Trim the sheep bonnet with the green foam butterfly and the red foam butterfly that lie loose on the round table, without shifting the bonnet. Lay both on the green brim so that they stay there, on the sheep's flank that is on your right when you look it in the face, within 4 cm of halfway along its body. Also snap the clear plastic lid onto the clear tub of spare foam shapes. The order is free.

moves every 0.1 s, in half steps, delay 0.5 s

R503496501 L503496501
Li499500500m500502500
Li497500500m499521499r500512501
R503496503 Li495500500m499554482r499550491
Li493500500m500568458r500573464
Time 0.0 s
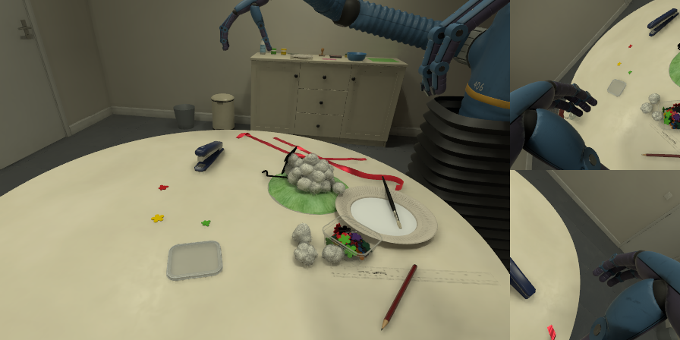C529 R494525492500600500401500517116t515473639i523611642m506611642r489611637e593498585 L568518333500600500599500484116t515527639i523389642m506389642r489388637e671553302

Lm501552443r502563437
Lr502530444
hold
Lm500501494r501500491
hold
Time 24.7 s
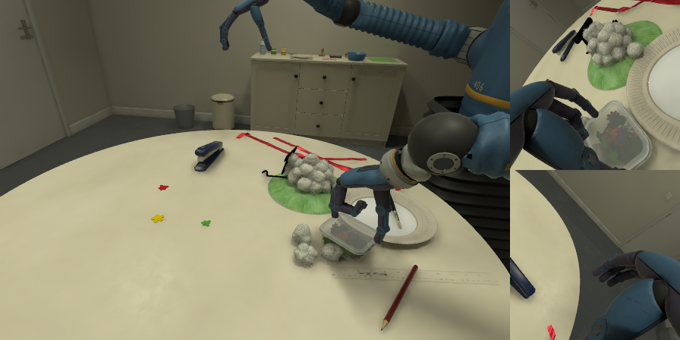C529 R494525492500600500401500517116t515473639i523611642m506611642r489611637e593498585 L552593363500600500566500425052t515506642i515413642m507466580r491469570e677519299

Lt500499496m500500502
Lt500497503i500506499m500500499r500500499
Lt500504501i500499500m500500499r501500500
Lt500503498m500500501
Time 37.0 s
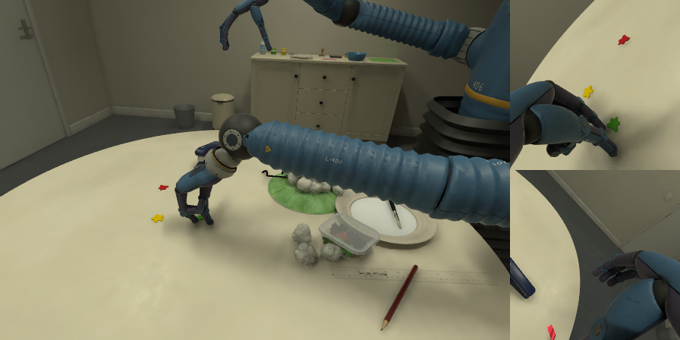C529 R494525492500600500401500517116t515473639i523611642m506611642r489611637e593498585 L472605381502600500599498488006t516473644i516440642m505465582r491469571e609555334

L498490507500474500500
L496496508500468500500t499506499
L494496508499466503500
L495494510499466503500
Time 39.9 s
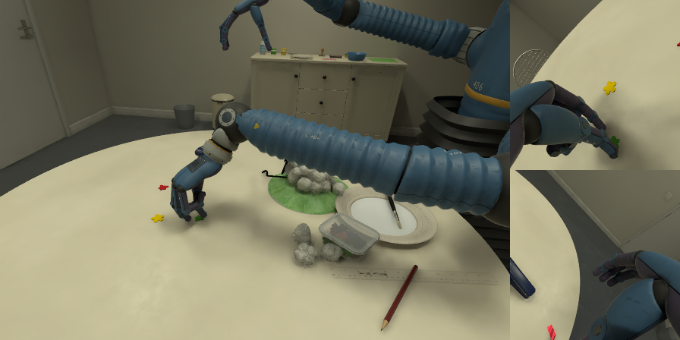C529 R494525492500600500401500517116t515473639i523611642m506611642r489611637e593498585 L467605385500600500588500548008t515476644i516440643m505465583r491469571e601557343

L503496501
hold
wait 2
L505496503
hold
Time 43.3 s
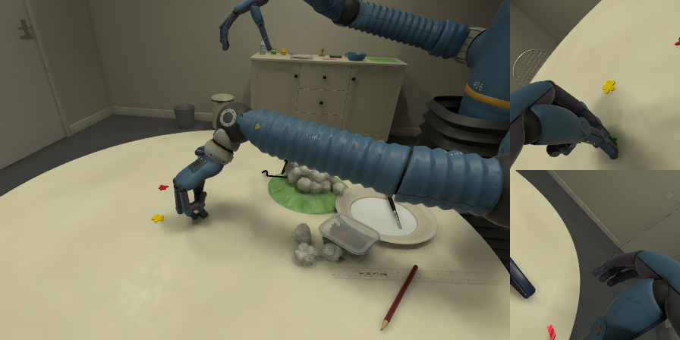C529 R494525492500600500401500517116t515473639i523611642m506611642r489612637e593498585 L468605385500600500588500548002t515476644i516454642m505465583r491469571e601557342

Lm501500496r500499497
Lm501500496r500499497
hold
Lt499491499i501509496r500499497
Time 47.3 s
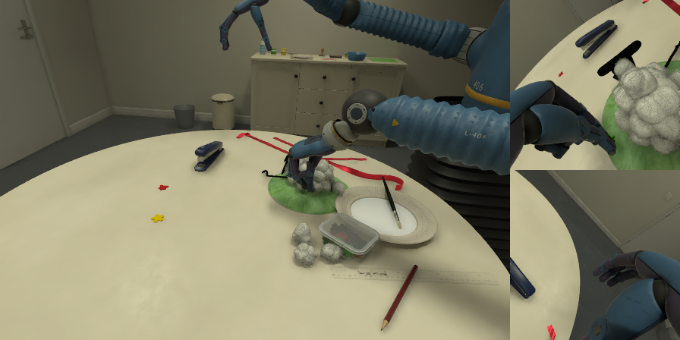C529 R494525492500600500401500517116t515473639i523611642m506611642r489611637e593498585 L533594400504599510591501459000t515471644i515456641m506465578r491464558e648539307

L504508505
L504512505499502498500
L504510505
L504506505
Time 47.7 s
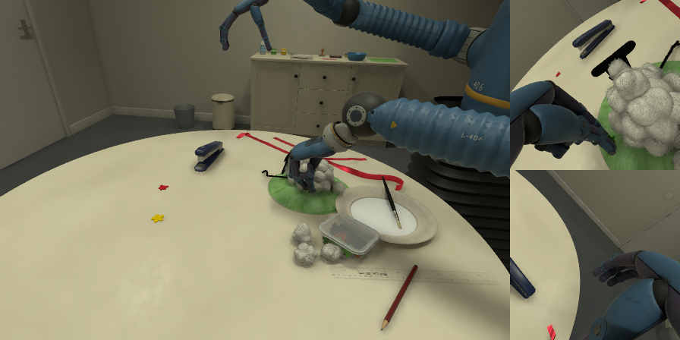C529 R494525492500600500401500517116t515473639i523611642m506611642r489611637e593498585 L534595402504599510591501459000t515471644i515456641m506465578r491464558e647540307

L504502505
L504502505
L503502503
hold
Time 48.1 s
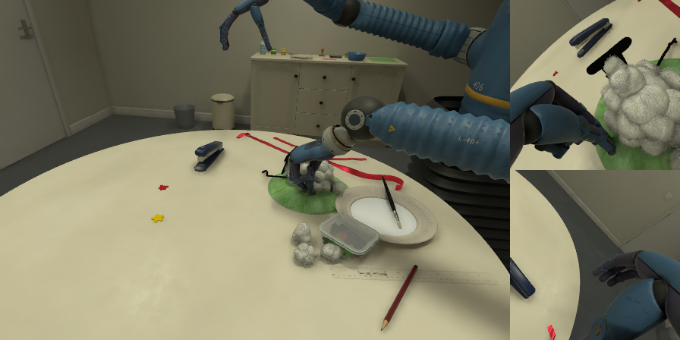C529 R494525492500600500401500517116t515473639i523611642m506611642r489611637e593498585 L534598402505599510591500458000t515471644i515456641m506465578r491464558e647541307

hold
hold
L503496503
L504498505
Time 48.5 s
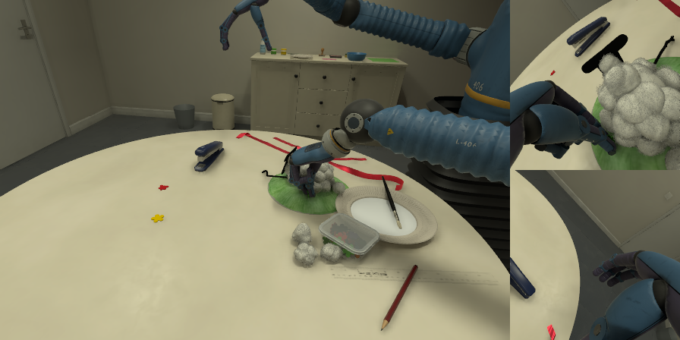C529 R494525492500600500401500517116t515473639i523611642m506611642r489611637e593498585 L535599403505599510591500458000t515471644i515456641m506465578r491464558e647541307

hold
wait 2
Lt499495500i501504498m500500498
Lt499500500i500501500m500500499
Lt500501500i500499500m500500499
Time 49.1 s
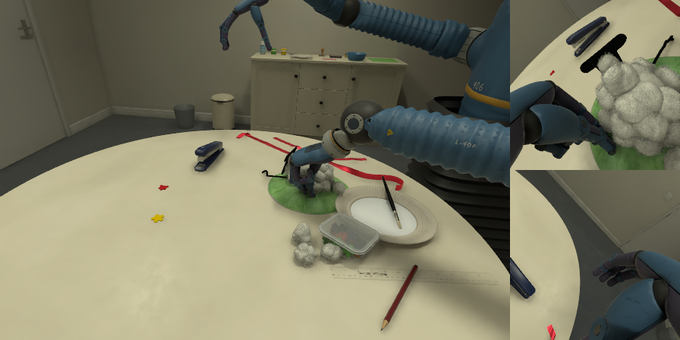C529 R494525492500600500401500517116t515473639i523611642m506611642r489611637e593498585 L535600403505599510591500458000t515471644i515456641m506465578r491464558e647541308

Lm500500499
Lt500501500i500499499m500500499
Lt499501500i500498500
Lt499506500i500494500m500500499r500500501
Lt499511500i500484501m500501500r500502506
Li499484501m500501501r500504508
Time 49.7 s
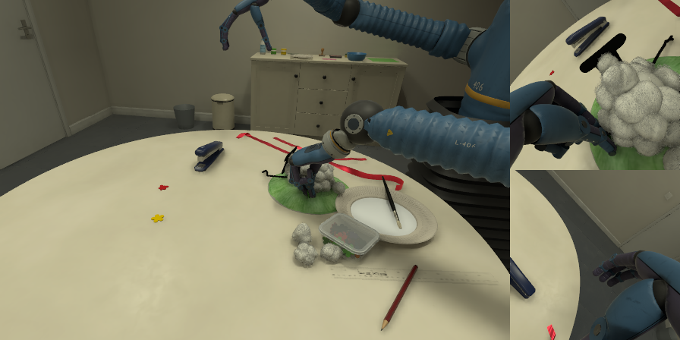C529 R494525492500600500401500517116t515473639i523611642m506611642r489611637e593498585 L535600403505599510591500458000t515472644i515456642m506465578r491464558e647541308

Lt499505500i499490501r500504508
Lt499500499m500499501r500502506
Lt500498499r500500505
Lt499498499
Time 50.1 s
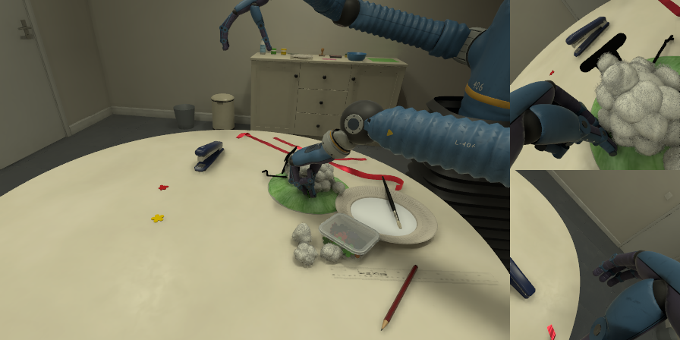C529 R494525492500600500401500517116t515473639i523611642m506611642r489611637e593498585 L535600403505599510591500458000t516473644i516454641m506465579r491464558e647541308

Lt499500499
hold
Lm500500501
hold
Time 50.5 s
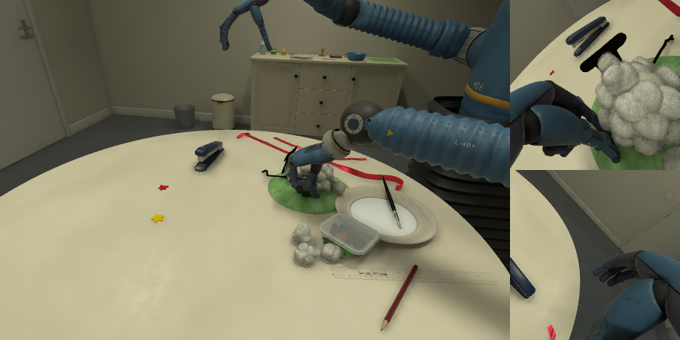C529 R494525492500600500401500517116t515473639i523611642m506611642r489611637e593498585 L535600403505599510591500458012t516479644i515439642m506466580r491469568e647541308

hold
L500488500
L499480498498500501500e494494502
L497472497496498501500
L492468496495496504500
L488460496491496505500
L483454493489494506500
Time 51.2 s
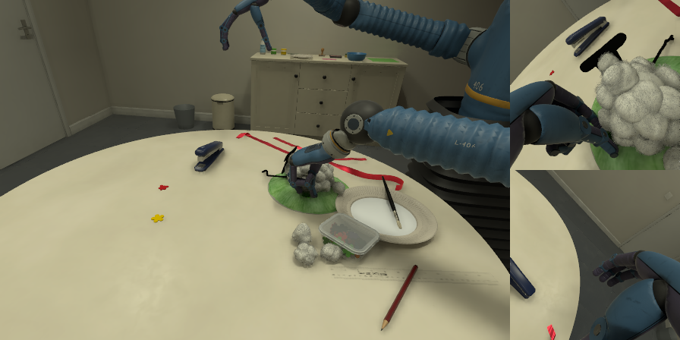C529 R494525492500600500401500517116t515473639i523611642m506611642r489611637e593498585 L535600403505599510591500458008t516475644i515439642m506466581r491468570e647541308

L485456494489494504500
L491466497490496503500
L496480499
L500490500
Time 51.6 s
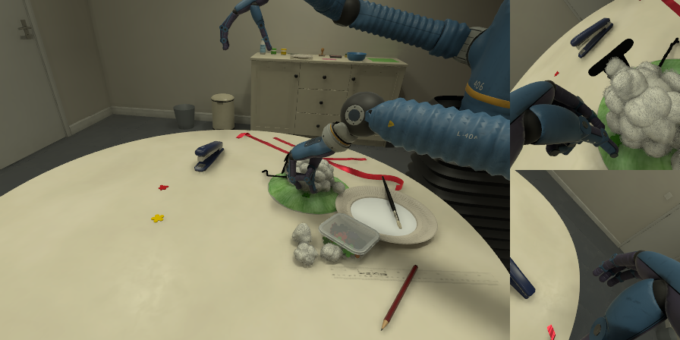C529 R494525492500600500401500517116t515473639i523611642m506611642r489611637e593498585 L533595402503600508591500459008t516475644i515439642m506466581r491468570e646540308

hold
hold
L483498506
L459500509500498500500
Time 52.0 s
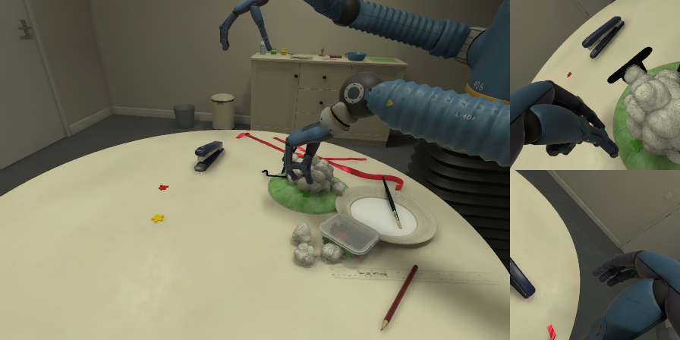C529 R494525492500600500401500517116t515473639i523611642m506611642r489611637e593498585 L530587400500600500593500463008t516475644i515439642m506466581r491468570e643540309

L435502515
L418502519
L406504522499498503500e421532549
L402506522e419528554
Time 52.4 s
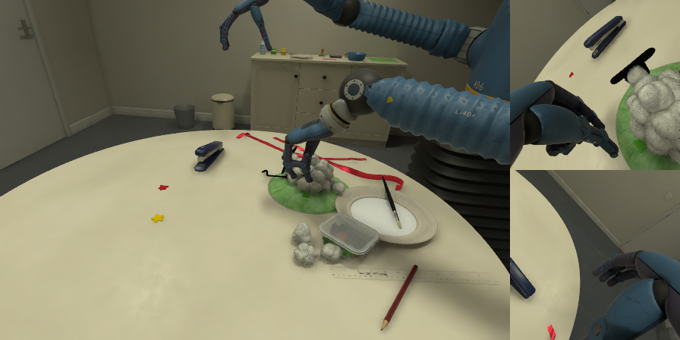C529 R494525492500600500401500517116t515473639i523611642m506611642r489612637e593498585 L529587400500600500593500463008t516475644i515439642m506466581r491468570e643540309

L400502522499498503500e419528560
L400504522t499503498e420528564
L398502523501498502500e421524568
L398506523501496502500e424522571
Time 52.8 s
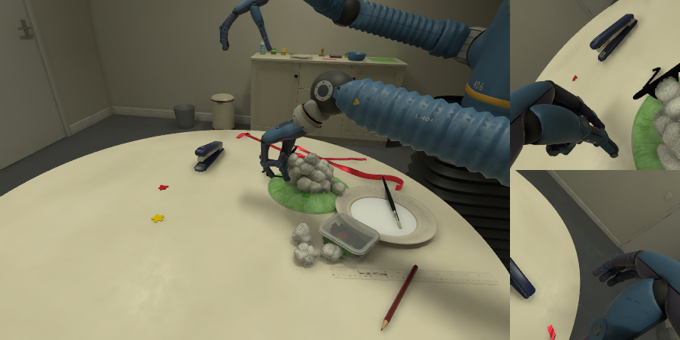C529 R494525492500600500401500517116t515473639i523611642m506611642r489611637e593498585 L514588403500600500593500464008t516475644i515439642m506466581r491468570e632545315

L398504523
L400504522499498503500
L400504522m500500501
L400504522499498503500
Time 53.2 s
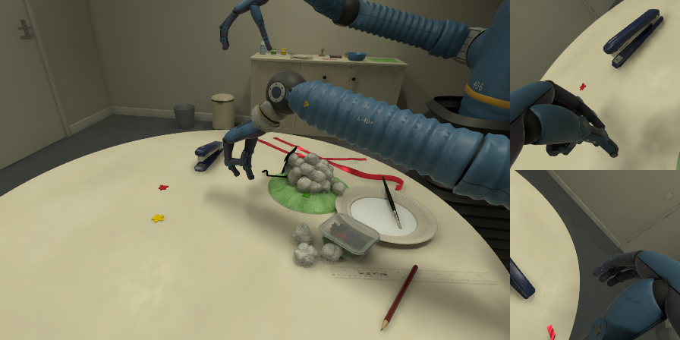C529 R494525492500600500401500517116t515473639i523611642m506611642r489611637e593497585 L492590408500600500594500465007t516474644i515439642m506466581r491468570e616550327

L402504522
L408506520499498503500e434494595
L425510516
L447512511499498503500
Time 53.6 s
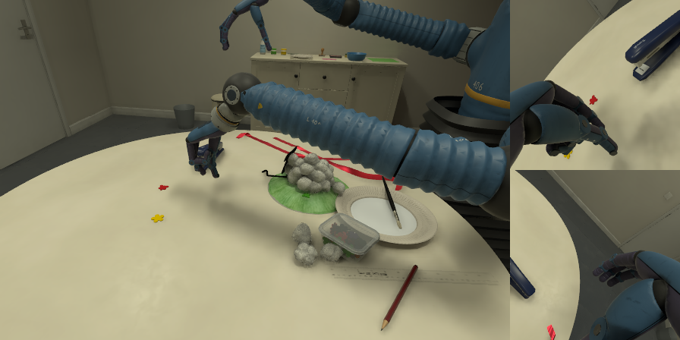C529 R494525492500600500401500517116t515473639i523611642m506611642r489611637e593498585 L470592413501600500594499467006t517473644i515439642m506466581r491468570e600554342

L465514507t499506499
L477512506
L483512506
L485512505499498503500
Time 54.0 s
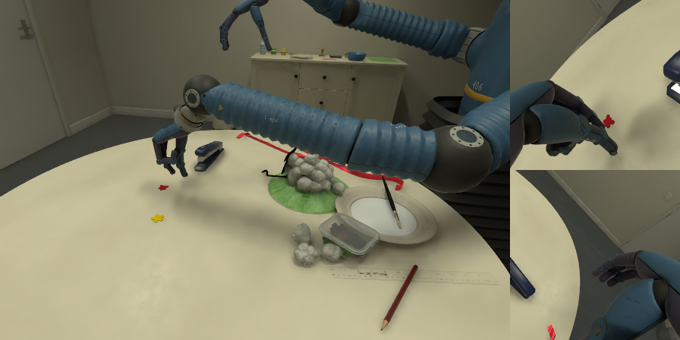C529 R494525492500600500401500517116t515473639i523611642m506611642r489611637e593498585 L449594417501600500595499467006t517472644i515439642m506466581r491468570e586553361

L485514507
L487516506
L489516504
L489514506
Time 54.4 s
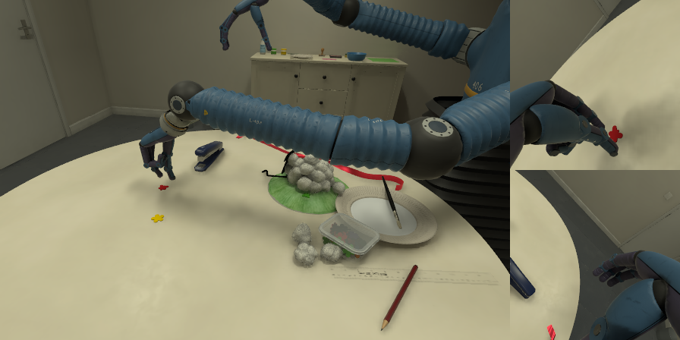C529 R494525492500600500401500517116t515473639i523611642m506611642r489611637e593498585 L441598418501600500595499468007t517474644i515439642m506466581r491468570e580553371

L495508504
hold
hold
hold
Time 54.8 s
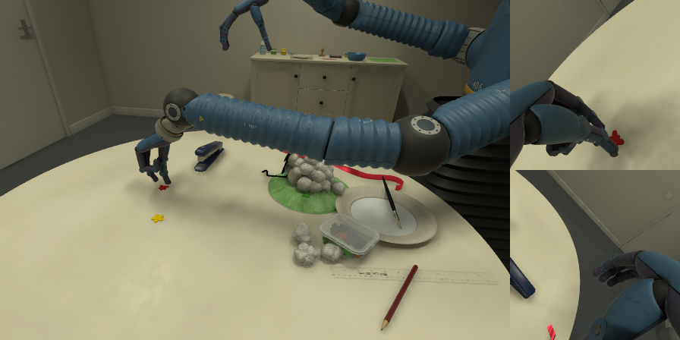C529 R494525493500600500401500517116t515473639i523611642m506611642r489611637e593498585 L438602419500600500595500469007t517474644i515439642m506466582r491468570e578554376

L504496501
L507498502
hold
hold
hold
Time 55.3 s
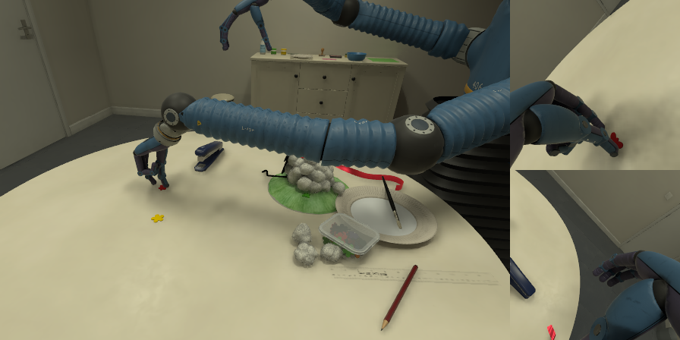C529 R494525492500600500401500517116t515473639i523611642m506611642r489611637e593498585 L436604420500600500595500469007t517474644i515439642m506466582r491468570e577555379

hold
hold
L504496501
hold
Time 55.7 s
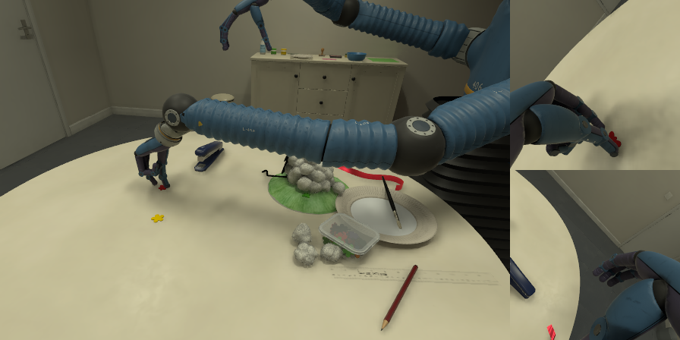C529 R494525492500600500401500517116t515473639i523611642m506611642r489611637e593498585 L437605420500600500595500469007t517474644i515439642m506466582r491468570e578555378

hold
hold
hold
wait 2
L504496501
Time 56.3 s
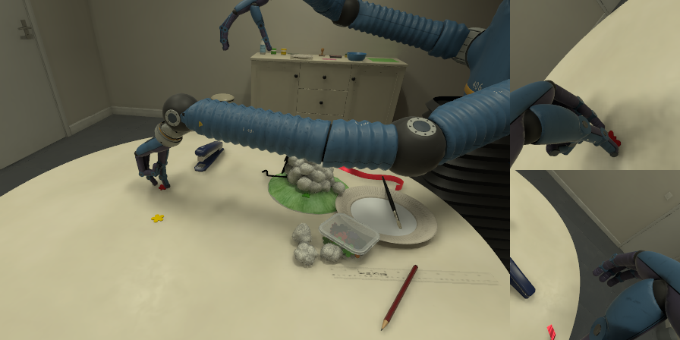C529 R494525492500600500401500517116t515473639i523611642m506611642r489612637e593498585 L437605420500600500595500469008t517474644i515439642m506466582r491468570e578555378

hold
hold
Lt498504499
Lt498505499
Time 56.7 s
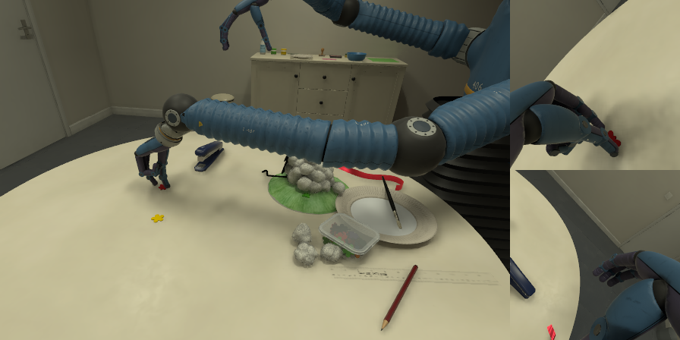C529 R494525492500600500401500517116t515473639i523611642m506611642r489611637e593498585 L437605420500600500595500469008t517474644i515439642m506466582r491468570e578555378

Lt498506499
Lt498506499
hold
Lt499502499
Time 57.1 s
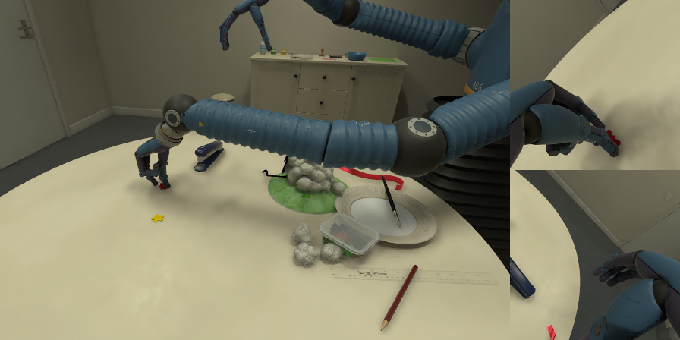C529 R494525492500600500401500517116t515473639i523611642m506611642r489611637e593498585 L437605420500600500595500469007t517474644i515439642m506466582r491468570e578555378

hold
L504494501t500501499
hold
hold
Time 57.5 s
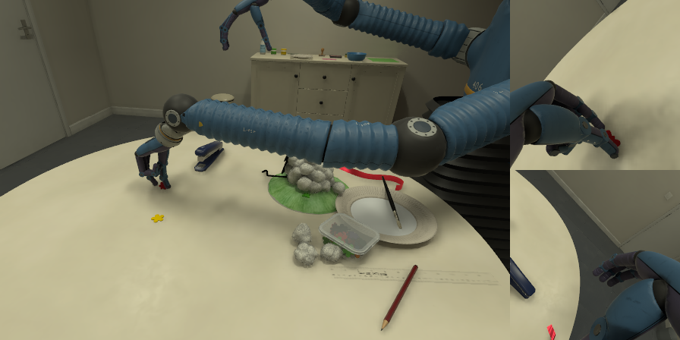C529 R494525492500600500401500517116t515473639i523611642m506611642r489611637e593498585 L437605420500600500595500469009t516476644i515439642m506466582r491468570e578555378

hold
L503494501
L501492502
hold
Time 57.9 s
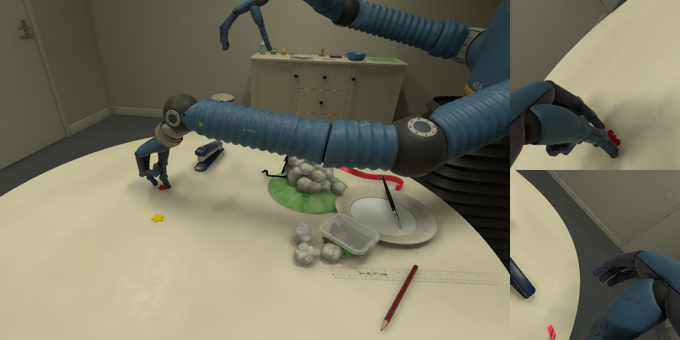C529 R494525492500600500401500517116t515473639i523611642m506611642r489611637e593498585 L437605420500600500595500469008t516475644i515439642m506466582r491468570e578555377

L499494504
hold
L501496504
L503498501
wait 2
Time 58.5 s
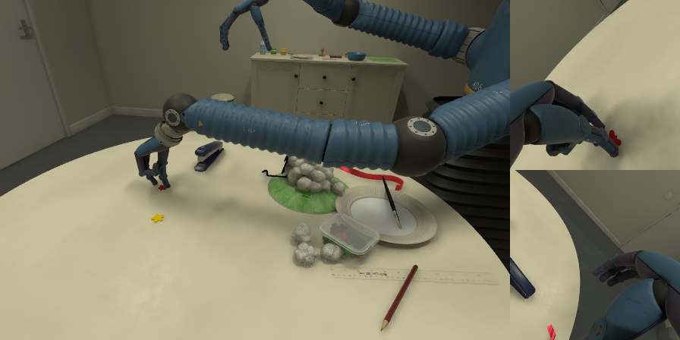C529 R494525492500600500401500517116t515473639i523611642m506611642r489611637e593498585 L437605420500600500595500469008t517475644i515439642m506466582r491468570e578555378

Lt499504499
Lt498505499
hold
L504496501t498506499
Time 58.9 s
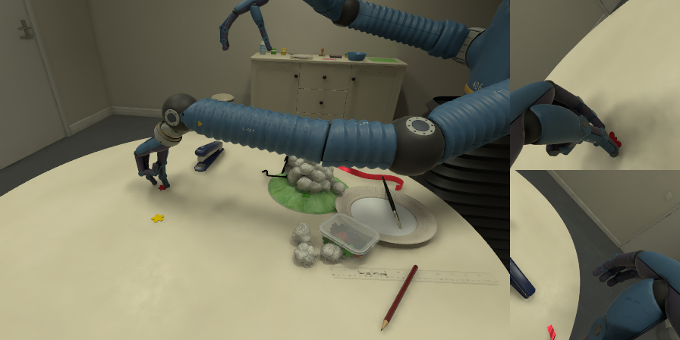C529 R494525492500600500401500517116t515473639i523611642m506611642r489611637e593498585 L437605420500600500595500469008t517475644i515439642m506466582r491468570e577555379

Lt498506499
hold
Lt498505498
Lt498504498
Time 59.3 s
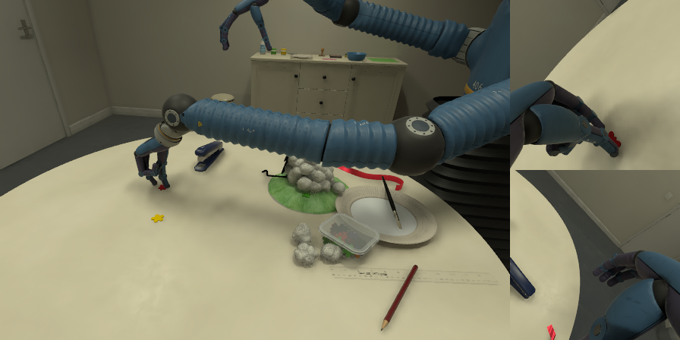C529 R494525492500600500401500517116t515473639i523611642m506611642r489611637e593498585 L437605420500600500595500469008t516475644i515439642m506466582r491468570e577555379

hold
Lt497505498
Lt499504498
Lt500503498
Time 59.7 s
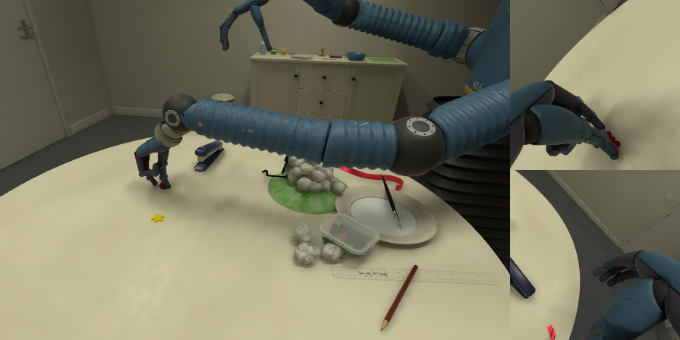C529 R494525492500600500401500517116t515473639i523611642m506611642r489611637e593498585 L437605420500600500595500469011t516478644i515439642m506466582r491468570e578555378

L504494501
Lt500504498
L504496501
hold
